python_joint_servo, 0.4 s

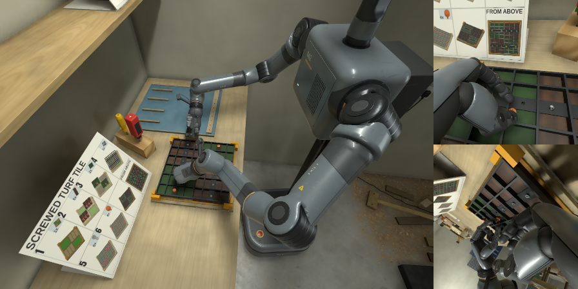R joints 13 32 -14 81 109 -73 91, 542 -121 1008, 8 93 37, 5 36 -93, 26, tips 17 26 123, 25 68 124, 6 68 125, -13 40 67. L joints 47 48 -87 100 10 -45 129, 565 52 928, 6 -48 -88, -94 -33 12, 4, tips 17 -32 123, 25 -61 125, 6 -44 75, -13 -40 66. Torso joints 826. Base. Camera 448 561 1726, -3 -63 -77, -100 5 0
right.servo_j([0.229, 0.561, -0.246, 1.415, 1.901, -1.279, 1.587])
right.gripper.move(0.026)
right.move_thumb(0.017, 0.026, 0.123)
right.move_index(0.025, 0.068, 0.124)
right.move_middle(0.006, 0.068, 0.125)
right.move_ring(-0.013, 0.040, 0.067)
left.servo_j([0.823, 0.846, -1.522, 1.737, 0.178, -0.789, 2.251])
left.gripper.move(0.004)
left.move_thumb(0.017, -0.032, 0.123)
left.move_index(0.025, -0.061, 0.125)
left.move_middle(0.006, -0.044, 0.075)
left.move_ring(-0.013, -0.040, 0.066)
torso.move(0.826)
base.move(0.000, 0.000, 0.000)

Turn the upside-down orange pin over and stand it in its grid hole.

right.servo_j([0.230, 0.561, -0.247, 1.413, 1.901, -1.279, 1.587])
right.move_thumb(0.017, 0.025, 0.123)
right.move_index(0.026, 0.068, 0.124)
right.move_middle(0.006, 0.069, 0.124)
right.move_ring(-0.013, 0.040, 0.066)
left.servo_j([0.805, 0.825, -1.520, 1.701, 0.158, -0.772, 2.255])
left.move_thumb(0.017, -0.032, 0.124)
